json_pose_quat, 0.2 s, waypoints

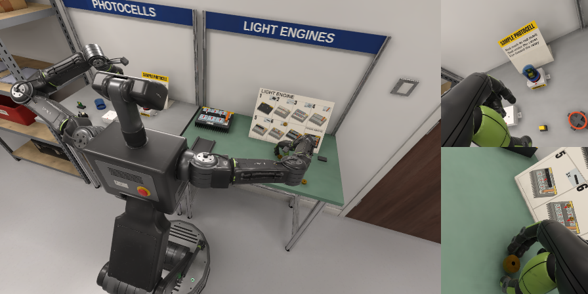R 509 -507 16, 0 0 -100, 74 67 0, 36, tips 15 21 124, 24 73 125, 6 72 125, -10 41 66, -22 39 59. L 380 331 333, -1 0 -100, -95 -32 1, 36, tips 15 -12 124, 15 -82 125, 6 -43 74, -10 -40 66, -22 -39 59. Base. Camera -374 -373 870, 69 17 -70, 29 -96 5
{"right": {"position": [0.509, -0.507, 0.016], "rotation": [0.002, 0.405, 0.914, 0.001], "gripper": 0.036, "thumb": [0.015, 0.021, 0.124], "index": [0.024, 0.073, 0.125], "middle": [0.006, 0.072, 0.125], "ring": [-0.010, 0.041, 0.066], "little": [-0.022, 0.039, 0.059]}, "left": {"position": [0.380, 0.331, 0.333], "rotation": [0.003, 0.812, -0.584, -0.002], "gripper": 0.036, "thumb": [0.015, -0.012, 0.124], "index": [0.015, -0.082, 0.125], "middle": [0.006, -0.043, 0.074], "ring": [-0.010, -0.040, 0.066], "little": [-0.022, -0.039, 0.059]}, "base": [0.000, 0.000, 0.000]}

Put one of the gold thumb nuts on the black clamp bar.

{"right": {"position": [0.509, -0.507, 0.019], "rotation": [0.003, 0.405, 0.914, 0.002], "gripper": 0.028, "thumb": [0.015, 0.025, 0.124], "index": [0.024, 0.068, 0.125], "middle": [0.006, 0.069, 0.125], "ring": [-0.010, 0.041, 0.065]}, "left": {"position": [0.380, 0.331, 0.334], "index": [0.015, -0.081, 0.125], "middle": [0.006, -0.044, 0.074], "little": [-0.021, -0.039, 0.060]}}
